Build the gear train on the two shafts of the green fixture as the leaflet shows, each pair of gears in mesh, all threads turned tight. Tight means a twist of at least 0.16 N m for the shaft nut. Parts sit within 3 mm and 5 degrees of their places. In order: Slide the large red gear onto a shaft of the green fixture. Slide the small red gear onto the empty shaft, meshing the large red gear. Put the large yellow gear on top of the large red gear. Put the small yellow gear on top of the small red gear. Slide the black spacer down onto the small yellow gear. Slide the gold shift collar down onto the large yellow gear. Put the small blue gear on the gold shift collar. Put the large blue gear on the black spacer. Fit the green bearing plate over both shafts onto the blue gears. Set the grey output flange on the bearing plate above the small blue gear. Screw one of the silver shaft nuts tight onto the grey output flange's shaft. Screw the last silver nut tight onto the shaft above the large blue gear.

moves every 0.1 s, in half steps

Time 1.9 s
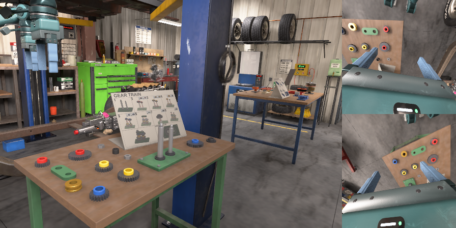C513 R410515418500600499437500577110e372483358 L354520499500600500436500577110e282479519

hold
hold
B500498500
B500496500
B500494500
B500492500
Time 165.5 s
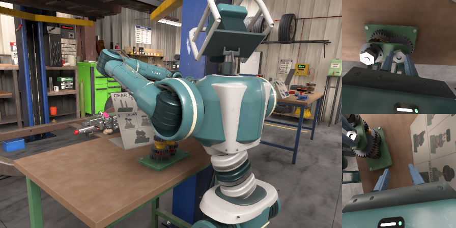C513 R502579551459582459429500571051e598533563 L500577509500600500582500557029e443508462

L500504502500614500500
L500504502500612500500e494520504
L500504502500612500500
L502504502500612500500
L502504502500612500500
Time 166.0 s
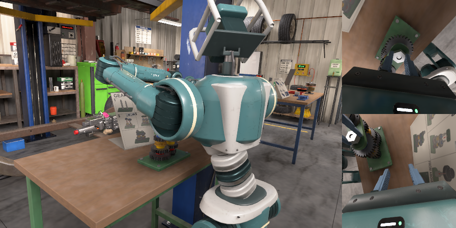C513 R502579551460582460429500571051e598533563 L500577509500600500591500458029e441515463

L502504502500612500500
L502504502500614500500
L504504502500614500500e498520506
L504504500500614500500
L504504500500614500500
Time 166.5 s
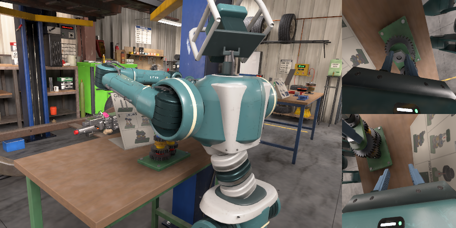C513 R502579551459582459429500571051e598533563 L500577509500600500509500400029e440520464

L504504500500614500500
L504504500500612500500e498512502
L504504500500612500500
L504504498500614500500
L504504498500610500500
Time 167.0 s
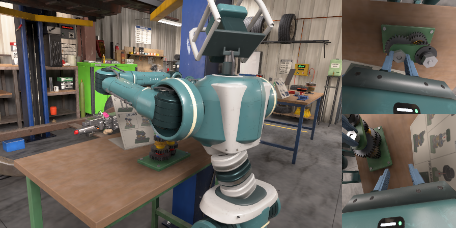C513 R502579551459582459429500571051e598533563 L500577510500600500418500442029e440525465

L504504498500600500500
L504504498500582500500
L502504498500550500500
L502504498500522500513
hold
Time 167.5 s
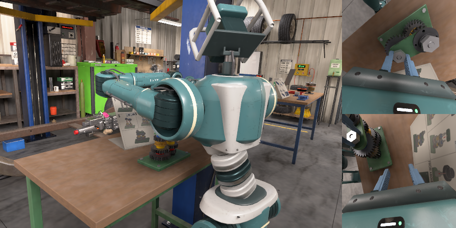C513 R502579551459582459429500571051e598533563 L500578510500600500401500489034e439527466

hold
hold
L500500500500496500500
L500500500500470500500
L500500500500438500500
